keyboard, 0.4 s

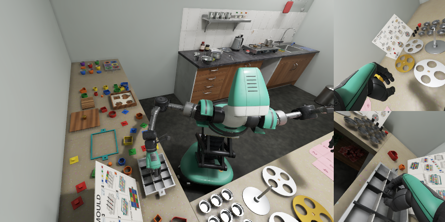R -7 822 441, -1 100 -5, 30 -5 -95, 11, tips 14 34 125, 24 60 126, 7 60 125, -10 41 61, -22 40 55. L 891 574 465, -1 100 1, 10 -1 100, 11, tips 15 -34 124, 24 -60 126, 6 -60 126, -10 -40 66, -21 -39 60. Base. Camera 854, 4 64 77, 100 -7 0

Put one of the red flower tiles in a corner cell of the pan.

R> r26 thumb 1 0 0 ring 0 0 4 little 0 0 3
